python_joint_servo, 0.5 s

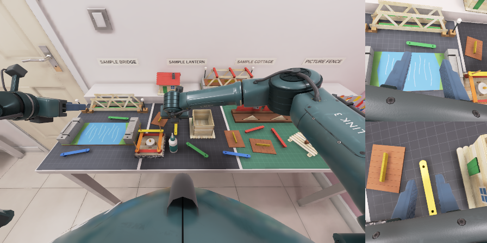R joints 89 5 -110 81 -123 66 88, 562 31 70, 54 0 -84, 1 -100 1, 29. L joints 47 97 -52 127 -114 37 34, 465 371 220, 76 -15 -63, -19 -98 0, 44. Torso joints 385. Base. Head 0 46. Camera 110 0 512, 69 0 -72, 0 -100 0
right.servo_j([1.553, 0.090, -1.913, 1.412, -2.138, 1.150, 1.541])
right.gripper.move(0.029)
left.servo_j([0.823, 1.700, -0.901, 2.209, -1.991, 0.648, 0.586])
left.gripper.move(0.044)
torso.move(0.385)
base.move(0.000, 0.000, 0.000)
head.move(0.000, 0.803)

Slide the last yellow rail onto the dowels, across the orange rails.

right.servo_j([1.446, 0.012, -1.934, 1.156, -2.150, 1.027, 1.424])
right.gripper.move(0.024)
left.servo_j([0.823, 1.702, -0.901, 2.210, -1.990, 0.647, 0.585])
